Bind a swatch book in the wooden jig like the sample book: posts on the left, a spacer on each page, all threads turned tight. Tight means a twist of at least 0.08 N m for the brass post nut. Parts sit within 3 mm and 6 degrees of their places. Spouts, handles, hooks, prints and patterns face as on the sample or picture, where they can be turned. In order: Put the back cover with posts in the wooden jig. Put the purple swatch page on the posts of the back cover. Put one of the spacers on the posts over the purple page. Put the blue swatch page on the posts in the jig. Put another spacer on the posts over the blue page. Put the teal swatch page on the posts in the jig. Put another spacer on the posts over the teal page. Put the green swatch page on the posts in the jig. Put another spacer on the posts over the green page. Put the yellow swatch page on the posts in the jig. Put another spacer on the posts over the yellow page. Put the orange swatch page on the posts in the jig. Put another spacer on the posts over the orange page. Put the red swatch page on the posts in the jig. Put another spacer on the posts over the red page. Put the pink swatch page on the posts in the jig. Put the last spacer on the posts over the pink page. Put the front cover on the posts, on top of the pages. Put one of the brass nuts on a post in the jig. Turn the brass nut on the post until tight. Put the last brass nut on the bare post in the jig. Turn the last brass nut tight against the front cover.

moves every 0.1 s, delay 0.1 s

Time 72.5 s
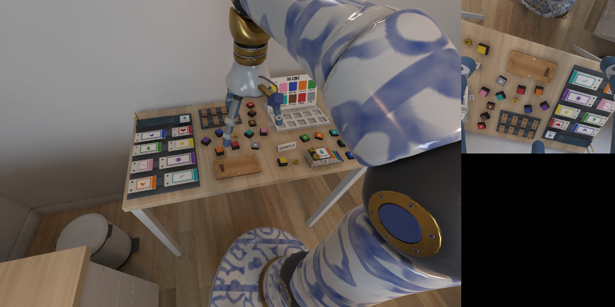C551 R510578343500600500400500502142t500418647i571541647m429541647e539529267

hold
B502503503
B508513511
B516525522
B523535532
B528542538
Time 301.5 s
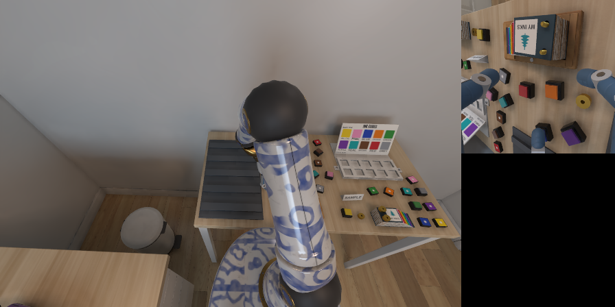C551 R552661349556581481437556554096t500444647i548528646m451528647e522546310

R508496493508514507500
R508496492507514507500
R508497493507514507500
R508499493507514507500
R508500492507514507500
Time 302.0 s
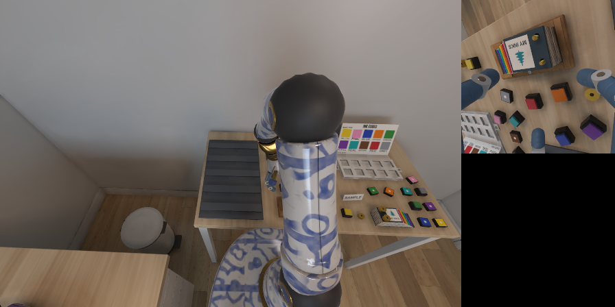C551 R556659345538590480449539577096t500444647i548528646m451528647e530540304

R509500492507514507500
R508501492508514507500
R508502492508515507500
R508501492507514507500
R508501492507514507500
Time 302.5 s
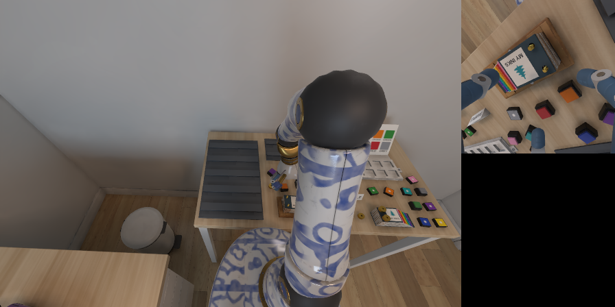C551 R560660341521597485469521593096t500444647i548528646m451528647e537537298

R508502492507514507500
R508502491507514507500
R508502491508514507500
R507501492508514507500
R506501493506512506500
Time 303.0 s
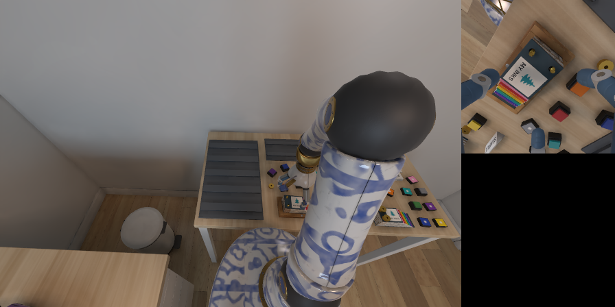C551 R564661337505600496494504600096t500444647i548528646m451528647e544534292

R504501496503507503500
hold
hold
R499505500
R499511500
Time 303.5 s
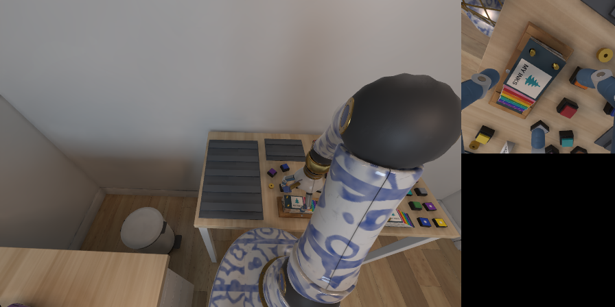C551 R565662336501600500503500600096t500444647i548528646m451528647e545534292

R500514501
R500514501
R500511502
R500507502
R500503503
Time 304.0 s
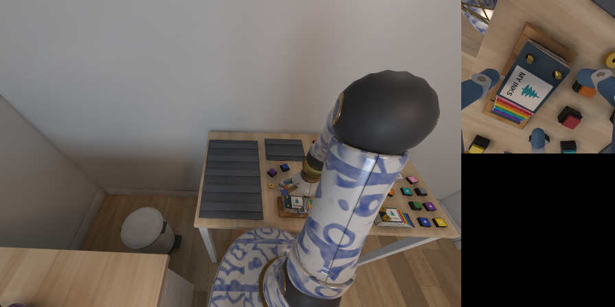C551 R565669337501600500503500600096t500444647i548528646m451528647e546537298

R500501503
R500500503
R500500503
hold
hold
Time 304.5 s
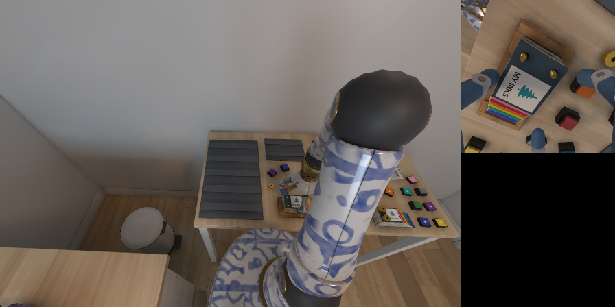C551 R565670338501600500503500600096t500444647i548528646m451528647e546537300

R500499500
hold
R500499500
R500494499
R500489497
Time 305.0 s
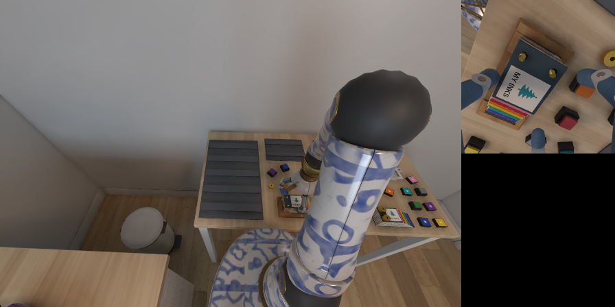C551 R565669338501600500503500600096t500444647i548528646m451528647e546537298

R500486498
R500486500
R500491500
hold
hold
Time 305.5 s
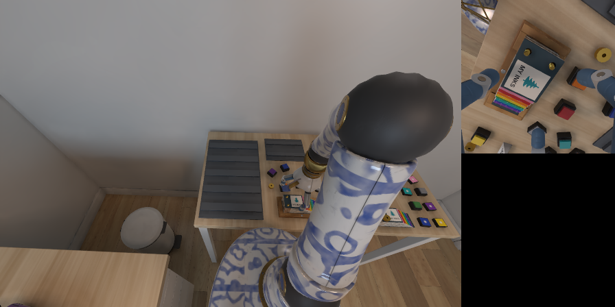C551 R565663337501600500503500600096t500444647i548528646m451528647e545534293

hold
R498496502500498500500t500504500i495497500m505497500
R495493504500494500500t500510500i490494500m510494500
R492495507500489500500t500510500i489494500m510494500
R490498510500485500500t500509500i489494500m510494500
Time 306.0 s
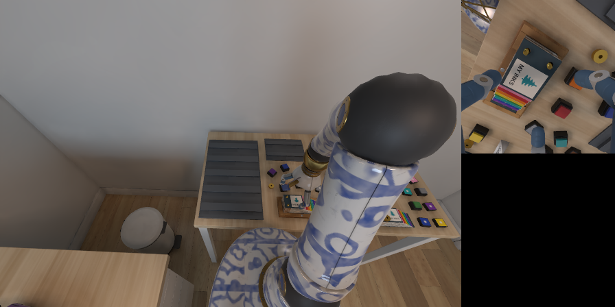C551 R563661339501600500496500600082t500451647i542524646m458525647e544534292

R488500511500483500500t500511500i490494500m510494500
R488500510500483501500t500512500i490494500m510494500
R488500510500483501500t500512500i490494500m510494500
R489500510500484500500t500513500i490494500m511494500
R488500510500484500500t500513500i490494500m511494500
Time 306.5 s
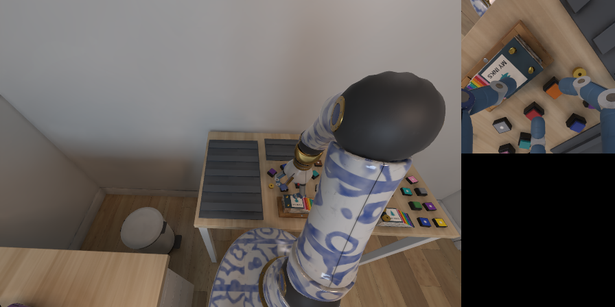C551 R557661344500600500465500594048t500468647i527516647m472516647e543535295

R488500510500483500500t500503499i497498499m503498499
R489499511500483500500t500506498i492495497m508495497
R489499511500483500500t500503500i497499500m503498500
R488500510500483500500t500504499i497499499m503498499
R488501510500483500500t500504499i496498499m504498499
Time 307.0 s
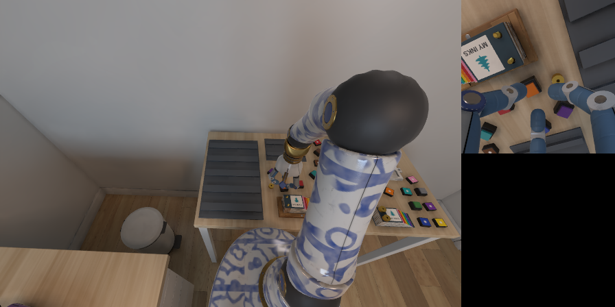C551 R550661350501600500437501577026t500479646i518510645m482510646e542536298

R489502510500483500500t500500501i500500501m500500501
R490505510500485501500t500502499i497498499m503498499
R492509507500491501500t500498501i503501501m498502501
R495511504501497500500i502501501m498501501
R498512502
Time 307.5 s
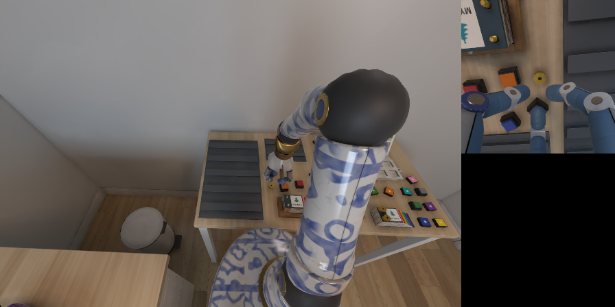C551 R544664355500600500419500559023t500480646i517510645m483510645e542539303

R500512501500500500500
R500512500
R500510500
R500506499
hold
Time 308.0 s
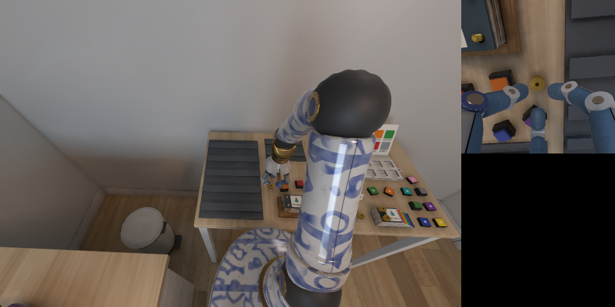C551 R544670355500600500419500559026t500479646i518510646m482510646e542541307

hold
hold
R501507501
R501514502
R501518502
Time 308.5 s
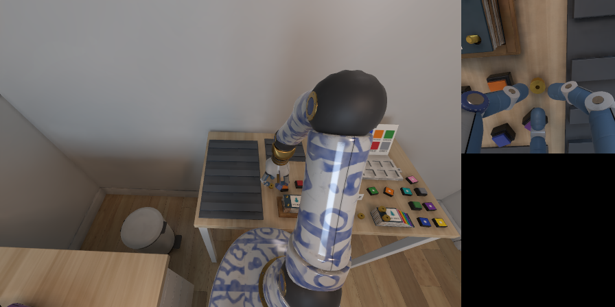C551 R544674355500600500419500559026t500479646i518510646m482510646e542543310

R501518501
R500514500501500500500
R500510500
R500505500
hold
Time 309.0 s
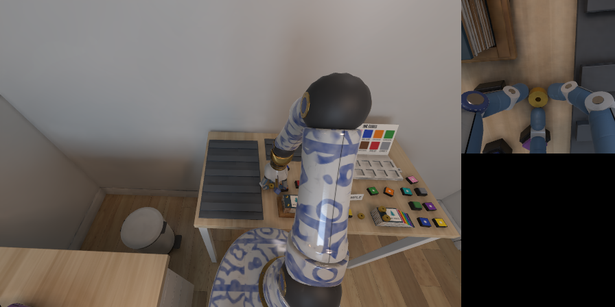C551 R545681356500600500419500559026t500479646i518510646m482510646e543547315

hold
Rt500502500i498499500m502499500
Rt500503499i496498498m504498498
Rt500513494i483490491m517490491
Rt500501500i499499500m501499500
Rt500511495i487493493m514492493
Rt500522487i474485481m527485480
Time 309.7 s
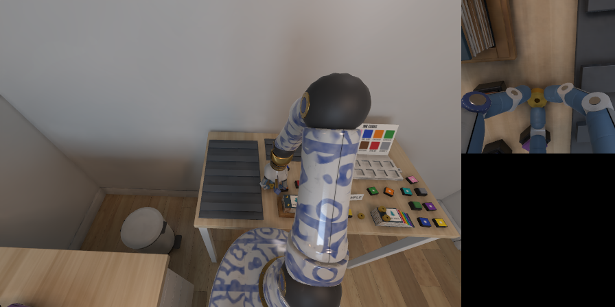C551 R545681356500600501419500559018t500482645i514508645m485508645e543547315

Rt500528482i467481472m534481471
Rt500525484i470483476m531482474
Rt500519489i473485478
Rt500515492i473485479m530482475
R500502499
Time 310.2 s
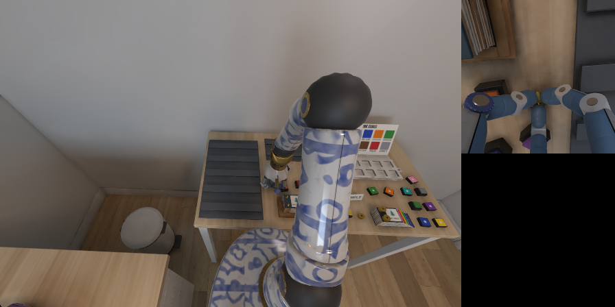C551 R545680356500600501419500559010t500489642i511506643m487508645e543546315

R500500500i474486480m530482474
Rm531482473
Rt500517489i475486479m530483475
hold
R500500500
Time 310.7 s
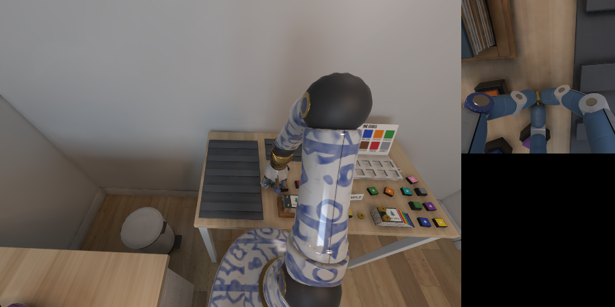C551 R545680356500600501419500559009t500490641i510506643m486508646e543546315

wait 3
Rt500516491m530482475
Rt500513493i478487483m527484479
Rt500502499i491495494m514492490
Rt500490504i506503502m499500499
Rt500487505i510506504m494503501
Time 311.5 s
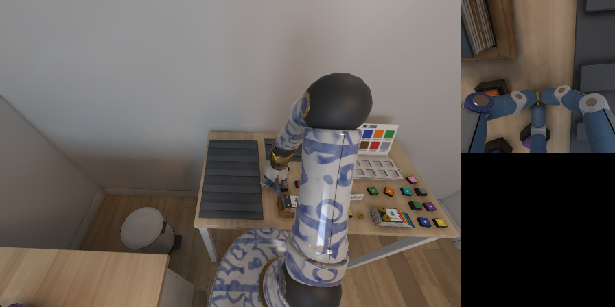C551 R545680356500600501419500559012t500487643i511506643m486508645e543546315

Rt500487504i512507504m492505501
Rt500494502i508505502
Ri503502501m497502501
Rt500501500
Ri499500500m501499500
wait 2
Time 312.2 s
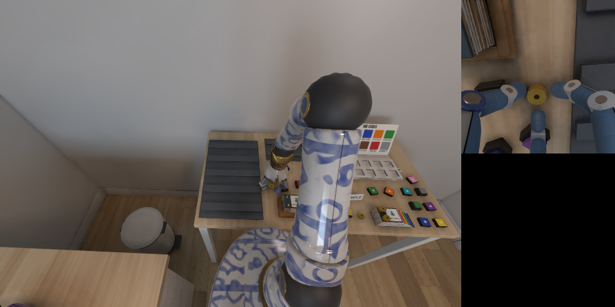C551 R545680356500600501419500559032t500476647i521512647m479512647e543546315

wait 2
R500502499
R501504498500501500500
R501504497
R501503498
Ri500499500
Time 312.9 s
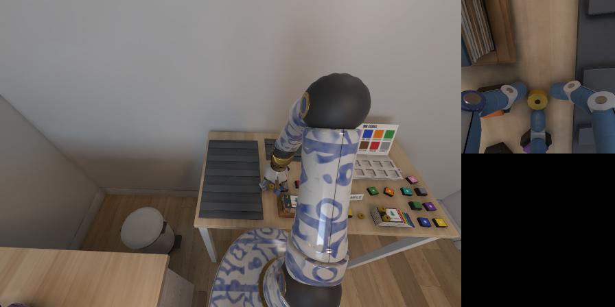C551 R545681355500600501420500560031t500476647i520513646m480512646e543547315

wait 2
Rt500505500i497497500m504498500
hold
R500502500t500505500i497497500m504498500
Rt500504500i497497500m504498500
Rt500502499i499499499m502499499
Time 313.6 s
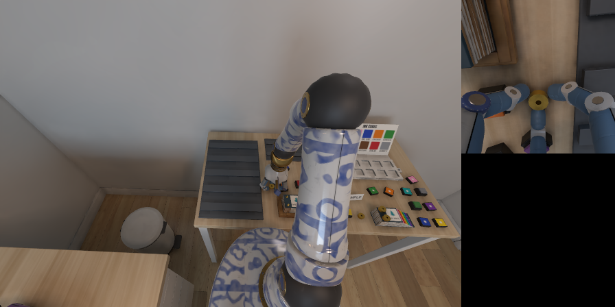C551 R545681355500600500420500560023t500481647i517510646m483510646e543547316

Rt500505498i494497497m506496497
Rt500508497i491495496m509494496
Rm509495496
hold
hold
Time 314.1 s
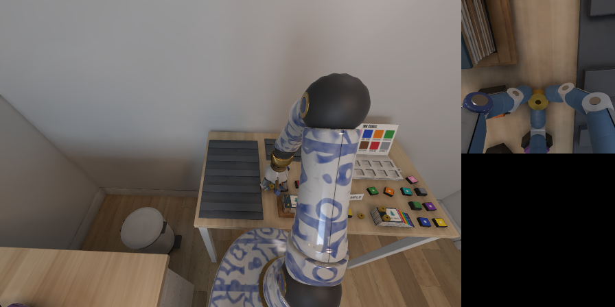C551 R545681355500600500420500560017t500484646i515508645m485508646e543547316

hold
hold
R499494501
R500485500
R502476497
R504471494500499501500
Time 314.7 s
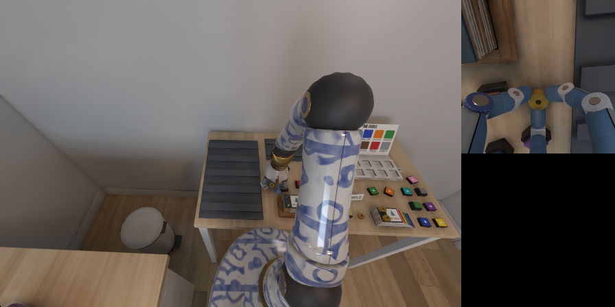C551 R545677355500600501420500560017t500484646i515508646m485509646e543543310

R506474489499495500500
R508480486499489500500
R508484485499486500500
R510486484500485500500
R510487483500484500500
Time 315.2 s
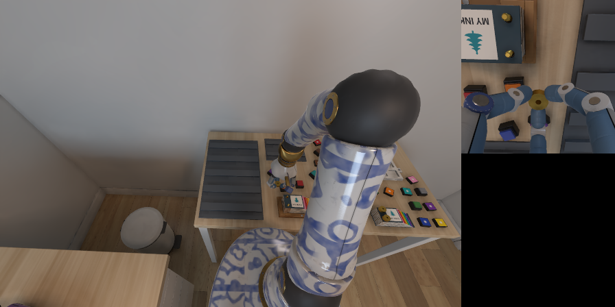C551 R549665348500600500411500545017t500484646i515508646m485509646e546536297

R510488483499484500500
R510489483499484500500
R510491484500486500500
R507496489500492500500
R503502495
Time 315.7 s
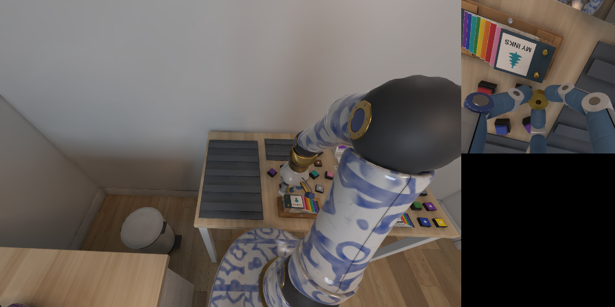C551 R555659339500600501402500518017t500484646i515508646m485509646e547533288

R501503499
hold
hold
hold
R500505498
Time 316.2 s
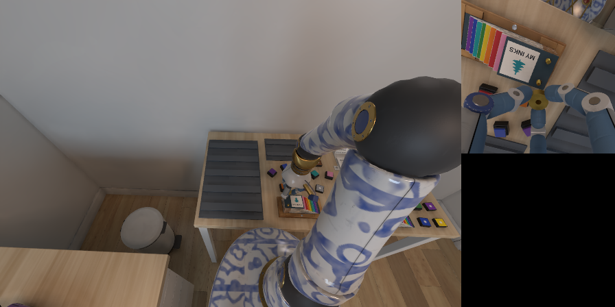C551 R555660338500600500402500518017t500484646i515508646m485509646e547533288

R501510496
R501510496
R501508498
R500505499
hold
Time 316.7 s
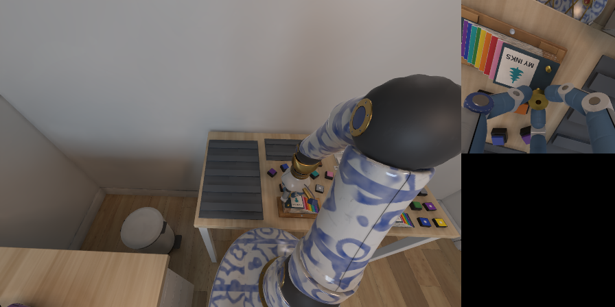C551 R555664337500600500402500518017t500484646i515508646m485509646e548534292

hold
hold
R501500500
hold
R501501500
R500503500
